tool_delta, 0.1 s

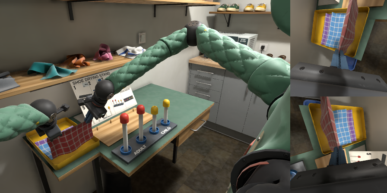R -284 484 779, -52 84 16, -65 -52 56, 3. L -395 482 652, -23 84 50, 65 51 -56, 3. Base. Camera 645, 0 42 91, 100 0 0

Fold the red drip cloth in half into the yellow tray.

R500500501500500500503 L500501501500500500503 B500500500
